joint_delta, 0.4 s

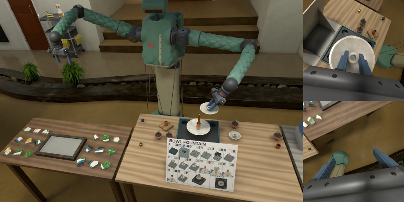R joints -23 119 23 99 116 -83 19, 700 -575 544, 0 0 -100, 0 -100 0, 110. L joints 76 85 -81 99 -62 65 -60, 700 592 331, 24 -52 -82, -91 -41 0, 29. Torso joints 811. Base. Camera 1815 703 1263, -71 -34 -62, -37 92 -9

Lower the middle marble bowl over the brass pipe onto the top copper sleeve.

R502499499502499500501500 L494463506524466472561490 B500500501
